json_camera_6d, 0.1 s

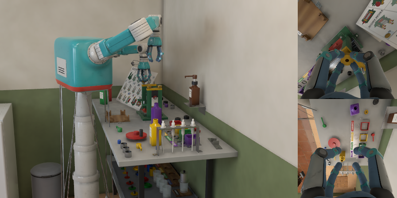R 32 -223 2157, 0 98 20, 84 11 -53, 41, tips 0 -27 124, 27 0 123, 0 27 123, -27 0 123. L -34 -129 2609, 0 98 22, -28 -21 94, 23, tips 0 17 123, 18 0 122, 0 -19 122, -18 0 122. Base. Camera 646, 0 -98 -21
{"right": {"position": [0.032, -0.223, 2.157], "rotation": [0.540, -0.166, 0.825, 0.842, 0.112, -0.528], "gripper": 0.041, "thumb": [0.000, -0.027, 0.124], "index": [0.027, 0.000, 0.123], "middle": [0.000, 0.027, 0.123], "ring": [-0.027, 0.000, 0.123]}, "left": {"position": [-0.034, -0.129, 2.609], "rotation": [-0.961, 0.060, -0.269, -0.276, -0.207, 0.939], "gripper": 0.023, "thumb": [0.000, 0.017, 0.123], "index": [0.018, 0.000, 0.122], "middle": [0.000, -0.019, 0.122], "ring": [-0.018, 0.000, 0.122]}, "base": [0.000, 0.000, 0.000]}

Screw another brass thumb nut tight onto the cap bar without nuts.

{"right": {"position": [0.032, -0.223, 2.157], "rotation": [0.540, -0.166, 0.825, 0.842, 0.112, -0.528], "gripper": 0.041, "thumb": [0.000, -0.028, 0.124], "index": [0.026, 0.000, 0.124], "middle": [0.000, 0.027, 0.123], "ring": [-0.027, 0.000, 0.123]}, "left": {"position": [-0.033, -0.127, 2.608], "rotation": [-0.940, 0.073, -0.335, -0.342, -0.203, 0.917], "gripper": 0.007, "thumb": [0.000, 0.002, 0.115], "index": [-0.004, -0.001, 0.110], "middle": [-0.001, 0.004, 0.109], "ring": [0.002, -0.001, 0.112]}, "base": [0.000, 0.000, 0.000]}
